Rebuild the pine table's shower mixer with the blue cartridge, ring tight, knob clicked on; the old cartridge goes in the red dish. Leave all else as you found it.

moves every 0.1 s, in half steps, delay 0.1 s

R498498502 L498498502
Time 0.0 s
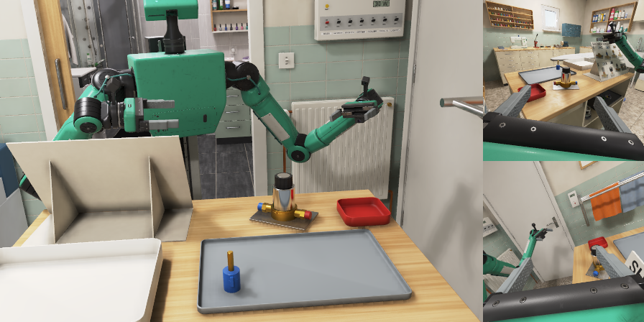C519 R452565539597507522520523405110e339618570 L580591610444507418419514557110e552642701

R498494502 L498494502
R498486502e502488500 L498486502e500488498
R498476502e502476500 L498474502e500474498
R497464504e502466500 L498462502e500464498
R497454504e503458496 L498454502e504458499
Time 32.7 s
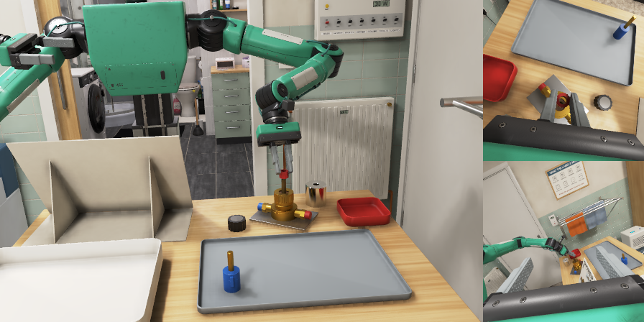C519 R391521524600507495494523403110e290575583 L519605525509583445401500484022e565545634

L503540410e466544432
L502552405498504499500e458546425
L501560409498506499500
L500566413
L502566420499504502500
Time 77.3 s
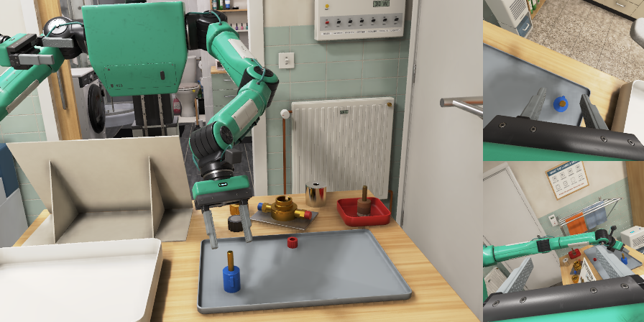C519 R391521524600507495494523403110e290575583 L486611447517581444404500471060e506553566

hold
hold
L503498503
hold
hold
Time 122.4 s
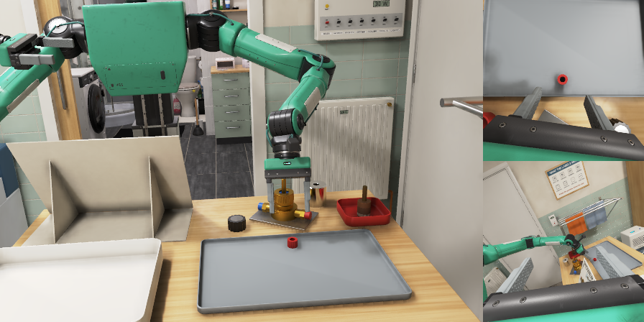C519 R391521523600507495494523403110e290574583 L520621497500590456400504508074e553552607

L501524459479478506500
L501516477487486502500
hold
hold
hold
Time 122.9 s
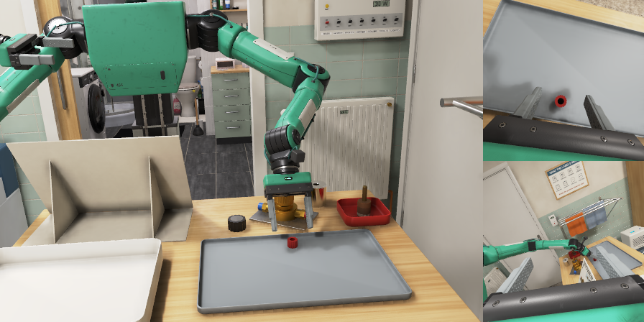C519 R391521523600507495494523403110e290574583 L520626488505583444400500492074e548558604

hold
hold
hold
L500498500
hold
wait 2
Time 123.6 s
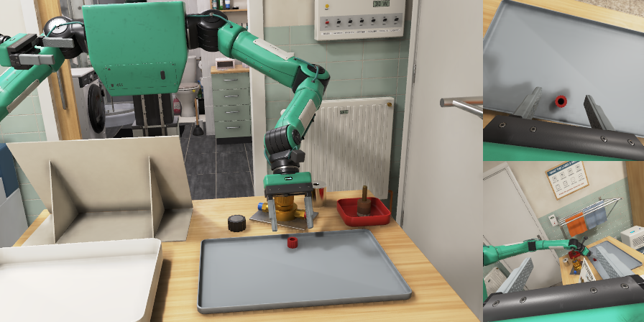C519 R391521523600507495494523403110e290574583 L520626488505583444400500492074e548558604

L500518503500500500472
L502536504
L500540503
L499530502
L497516503
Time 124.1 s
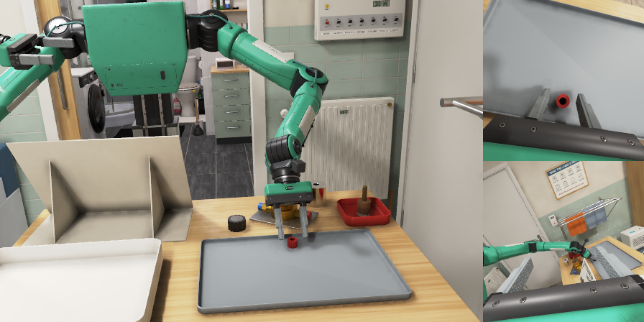C519 R391521523600507495494523403110e290574583 L520633488505583444400500492046e547561604

hold
L500496503
hold
L500498503500500500460
L499498502500500500460
L499498502500500500460
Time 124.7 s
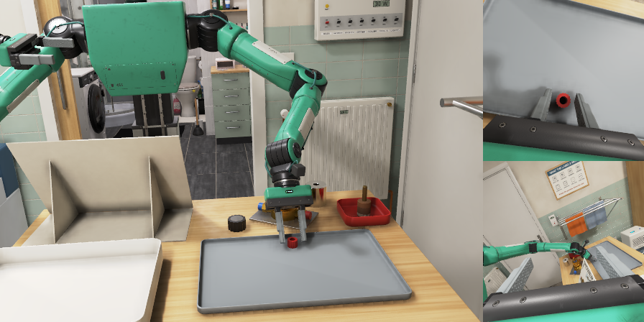C519 R391521523600507495494523403110e290574583 L520635488505583444400500492029e546562604

hold
L500496503
L500486503
L499472504
L496450523500498500500
L497434544500496500500
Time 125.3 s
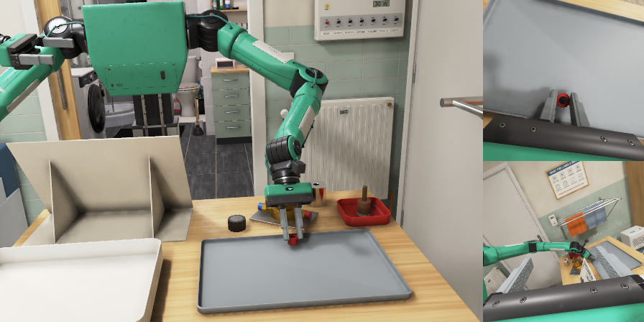C519 R391521523600507495494523403110e290574583 L520632488505583444400500492022e547561604

L498428564500496500500
L495428577499496502500e545458552
L494432584
L494436584500496500500
L495440590
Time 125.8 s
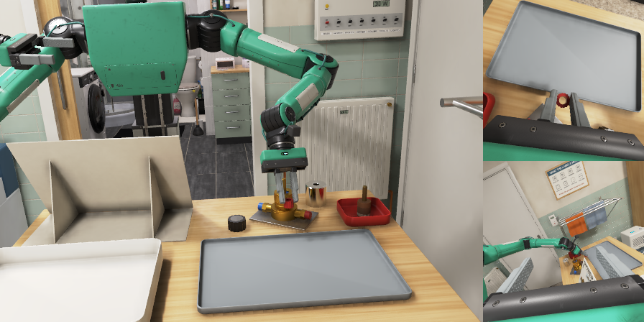C519 R391521524600507495494523403110e290575583 L520614505506582444401500488022e559551618

L493444591503496500500
L494454594502496501500
L495466593500496500500
L496492570
L495514543502498501500
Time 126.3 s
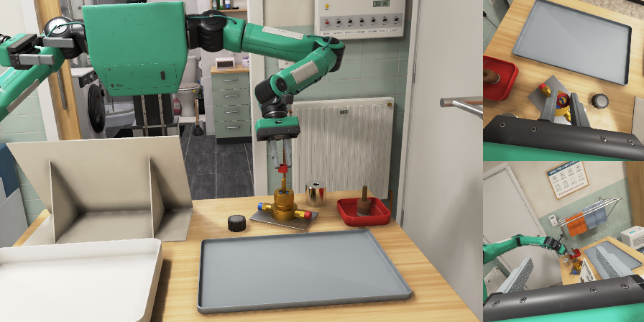C519 R391521524600507495494523403110e290575583 L519601529509582444401500484022e567539635

L497516519
hold
hold
hold
hold
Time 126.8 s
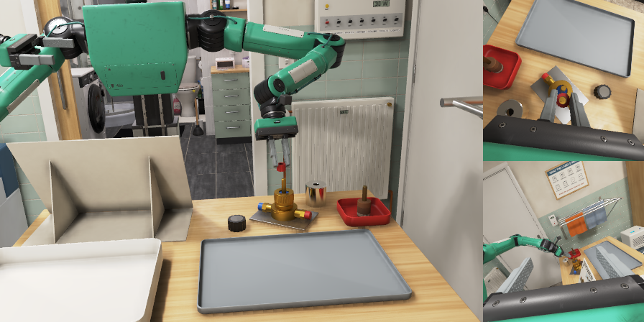C519 R391521523600507495494523403110e290575582 L518603534509583445401500484022e568538639

hold
L502502479
L506508458
L504512467e491516471
L501514490e496506486
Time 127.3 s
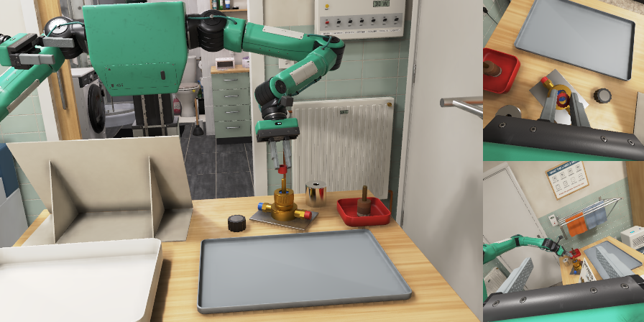C519 R391521524600507495494523403110e290575583 L519604530509583445401500484022e567540636

L500514503
L499516504
L497526503
L500542503
L500546503
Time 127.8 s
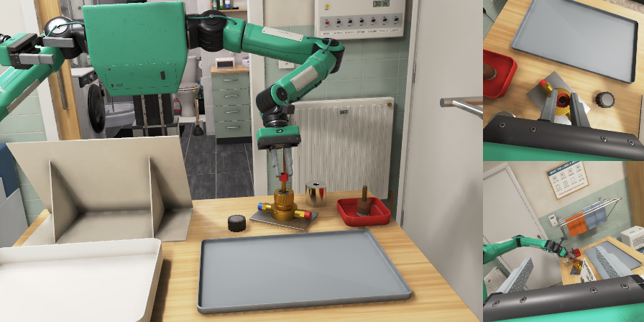C519 R391521524600507495494523403110e290575583 L519609528509582444401499484022e566542634

L499538504
L499522504
hold
hold
hold
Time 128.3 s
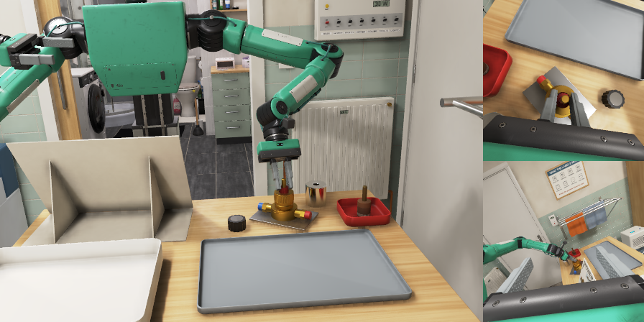C519 R391521524600507495494523403110e290575583 L519617528509583444401500484022e565545633

L499500504500500500540
L499500504500500500540
L500500503501500498540
L499498502500500500537
hold
L499496502
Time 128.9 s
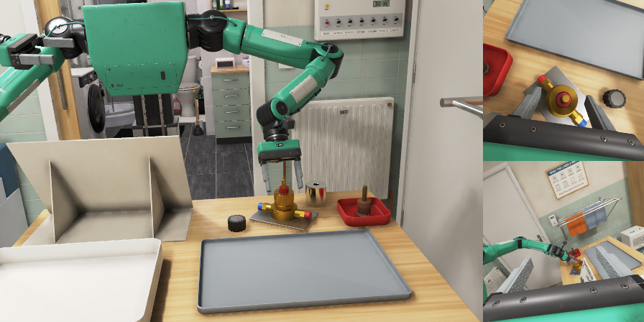C519 R391521523600507495494523403110e290575583 L520618528509583445401500484085e565545633

L499494502
L499480502
L500462503
L511448512501494498500
L526444525503488500500
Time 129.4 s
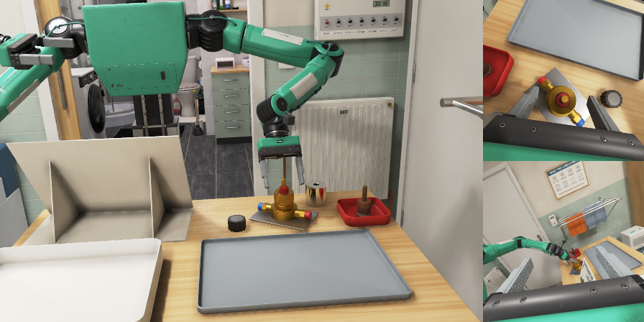C519 R391521523600507495494523403110e290575583 L520614528509583445401500484084e566544634

L546458542502486501500
L563480553502486501500
L569502558503486500500
L569520558504484501500
L561538552504484501500
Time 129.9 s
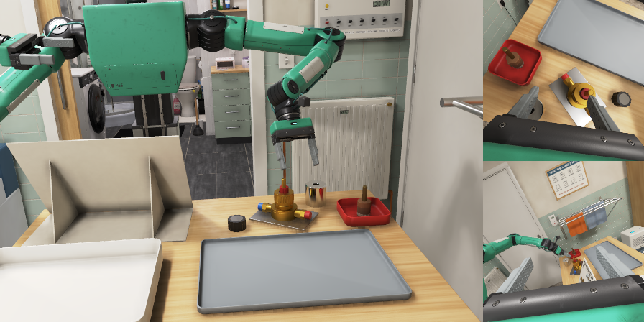C519 R391521524600507495494523403110e290575583 L533606539515584448404500471084e570532646

L553548545503486500500
L534548531502488501500
L517540517500490500500
L505522507
L500506503
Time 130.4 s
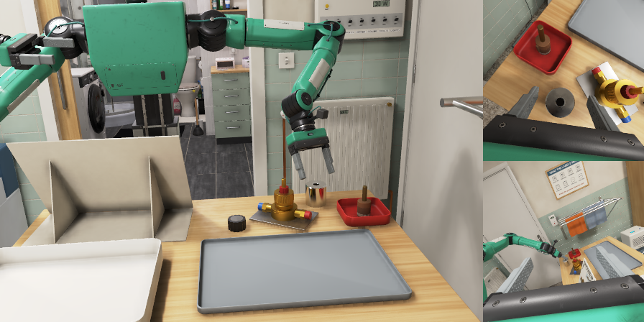C519 R391521523600507495494523403110e290575582 L545618549521585452409500460084e570529651

hold
hold
hold
L499520502
L499544502
L499558502
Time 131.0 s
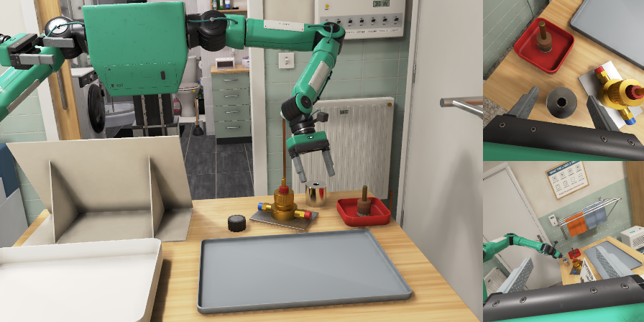C519 R391521524600507495494523403110e290575582 L546621549521585452409500459084e570530650

L499558502e494530479
L497546500500500500500
L499530502
L497516503
hold
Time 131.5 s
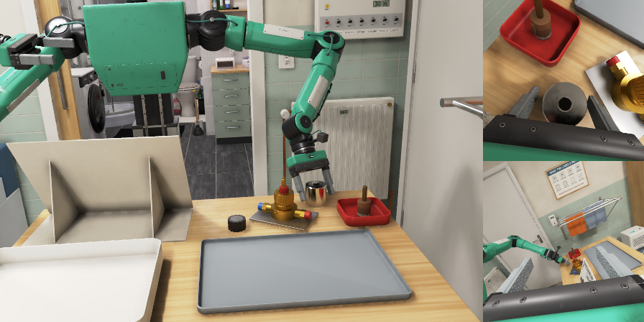C519 R391521523600507495494523403110e290575583 L546635549521585452409500459084e569537646

hold
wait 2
L499498502500500500460
L499498502500500500460
L499496502500500500460
L499496502500500500490
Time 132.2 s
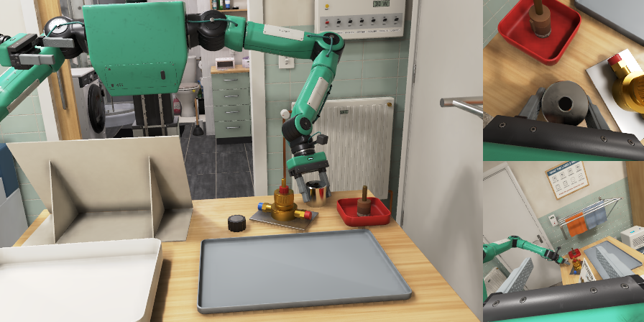C519 R391521523600507495494523403110e290575583 L545635549521585452409500459063e569538646

L499494502500500500490
L499486502500500500490
L496472502
L479446498500508500500
L457424492500514500500
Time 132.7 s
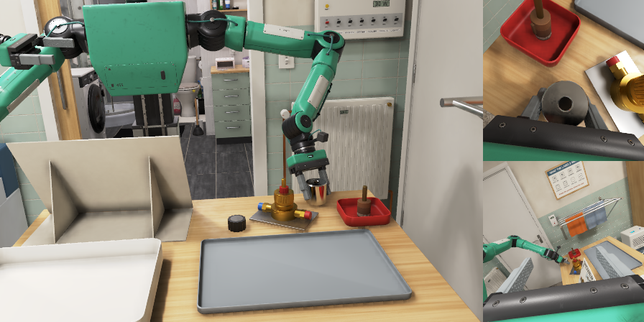C519 R391521523600507495494523403110e290575583 L545633549521586453409500459059e569536647

L441416489500516500500
L429418485500518500500
L422422484500520500500
L422426484500518500500
L426440485500516500500
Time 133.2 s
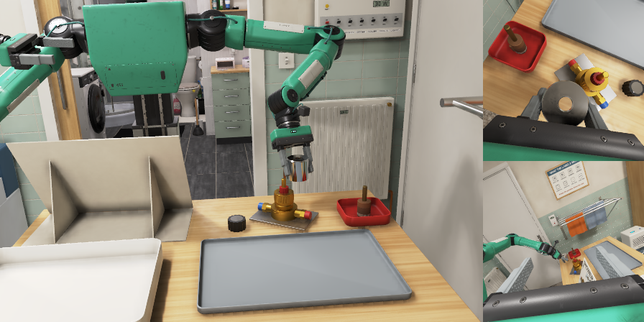C519 R391521523600507495494523403110e290575583 L530612545513586450403500474059e570532647

L439460488500514500500
L463480495
hold
L499496502
hold
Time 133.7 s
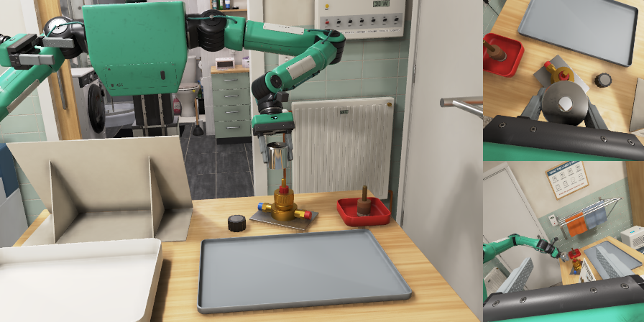C519 R391521523600507495494523403110e290575583 L517603542509586449401500483059e569535642

L500498497
L503498471e497508476
L508498444
L510502432
L511510441
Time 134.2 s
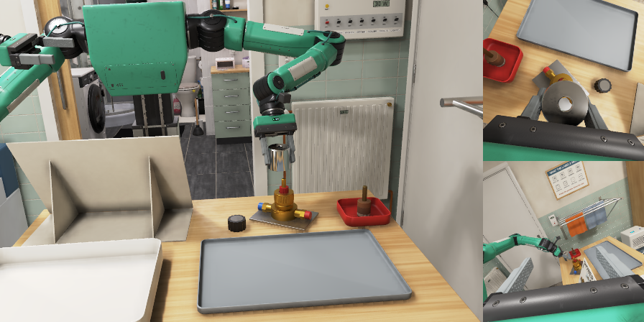C519 R391521524600507495494523403110e290575583 L518602536509586449401500483059e568537638

L506522465
L499536492
L499544504
L499542504
L499534502
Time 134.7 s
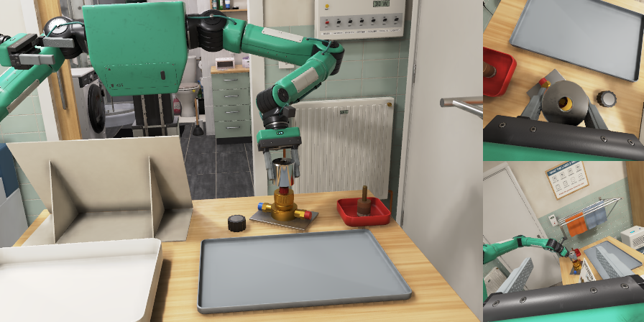C519 R391521524600507495494523403110e290575583 L520611528509586449401500483059e565543632

L499530502
L500534503
L499540504
L497542503
L497540503
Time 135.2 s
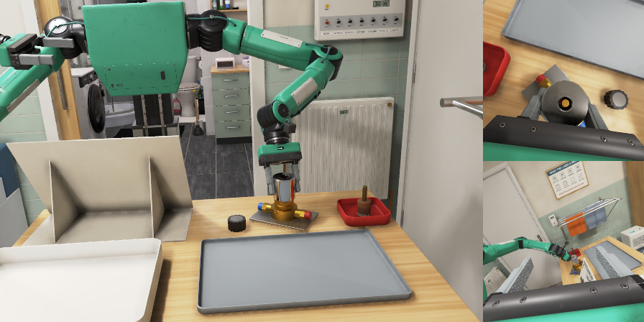C519 R391521523600507495494523403110e290575583 L520621527509585449401500483059e564547631

L499522504
hold
L499502504
hold
L499502504500500500525
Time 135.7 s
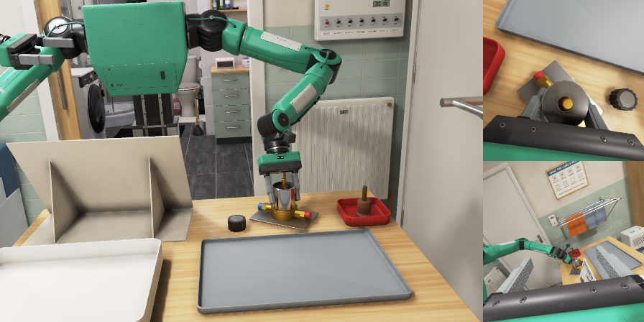C519 R391521523600507495494523403110e290575583 L520626527509585449401500483059e563550630

hold
hold
hold
L497494500
L499480502
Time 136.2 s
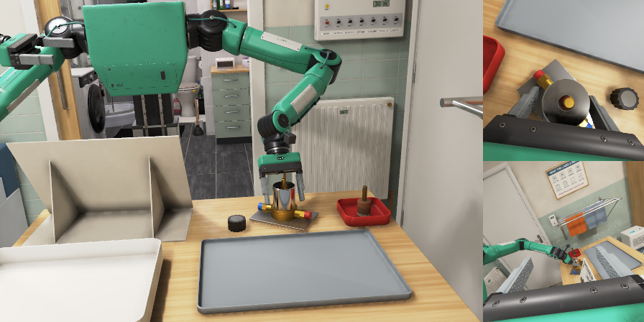C519 R391521523600507495494523403110e290575583 L520627528508586449401500483084e563550631

L499460502
L496430499498506499500e510468501
L487410500500510500500
L473410495500512500500
L458426488500512500500
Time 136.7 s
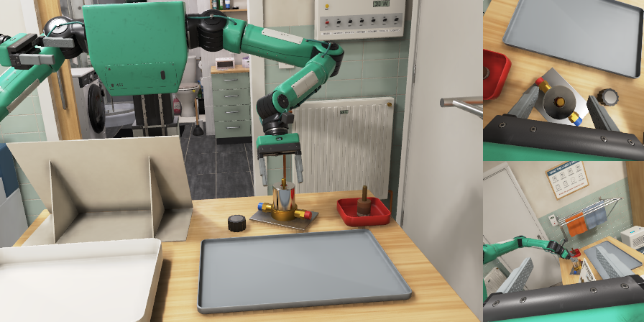C519 R391521524600507495494523403110e290574583 L518611527506585448401500488084e565544631

L440464481500510500500
L427502475500510500500
L423538474500512500500
L424556475497512500500e466546447
L432568479497512500500
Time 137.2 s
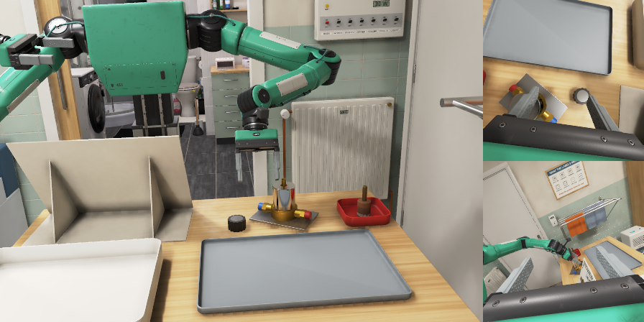C519 R391521523600507495494523403110e290574583 L500610521500585448400500499084e561549622

L437570481500512500500
L449566486500510500500
L462554489498510499500
L481532497
L494508500
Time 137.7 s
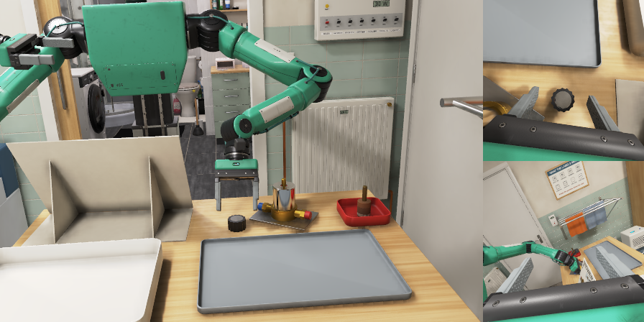C519 R391521523600507495494523403110e290574583 L487626516496585447400500509084e552560613

hold
hold
L500520500499500502486
L500540500
L500544503
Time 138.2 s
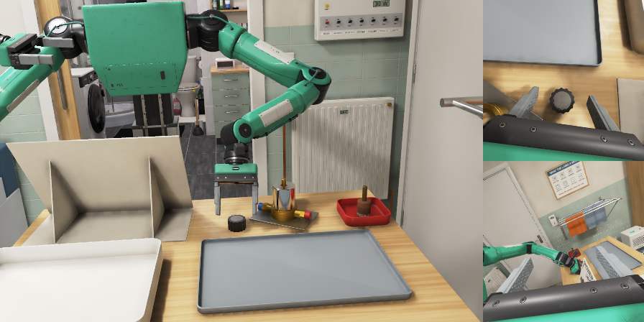C519 R391521523600507495494523403110e290574583 L486630516495585447400500509074e551562612

L500534503
L500516503
L500504503
hold
hold
L499498502500500500460
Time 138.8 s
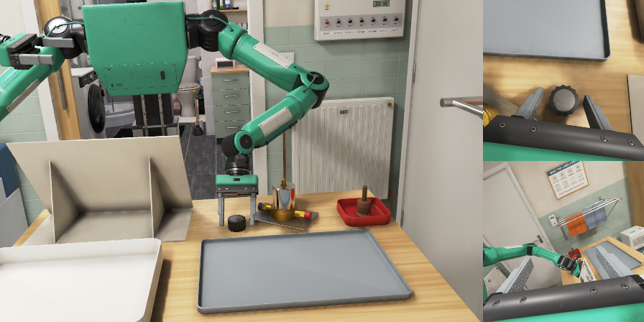C519 R391521523600507495494523403110e290575583 L487636516495585447400500509070e549565613

L499498502500500500460
L499496502500500500460
L499496502500500500460
L499496502500500500490
L500486503500500500490
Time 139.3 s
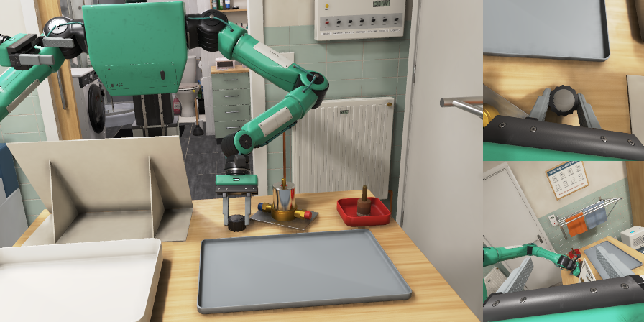C519 R391521523600507495494523403110e290575583 L486636516495585447400500509044e549565613

L502472504500498500490
L512446510500494500500e517472501
L526426519500490500500
L538420530500488500500
L547424537500488500500
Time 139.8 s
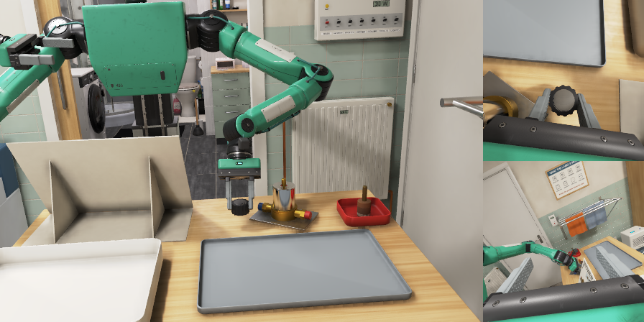C519 R391521523600507495494523403110e290575583 L490624519498585447400500504044e553560614

L553430540500488500500
L556434542500488500500
L559438545500486500500
L562444547500486500500
L564458549500488500500
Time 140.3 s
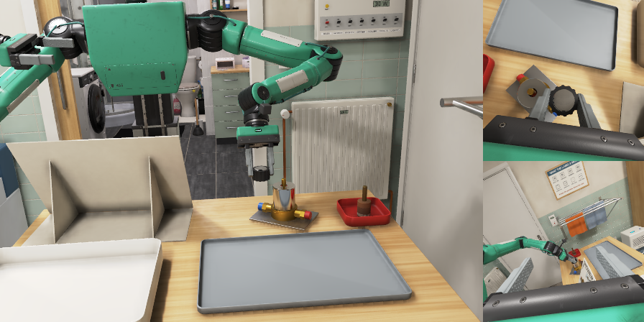C519 R391521523600507495494523403110e290575583 L506606530504585447400500492044e563546628

L561472546500490500500
L544496532500492500500
L523516519501494498500
L509516508
hold
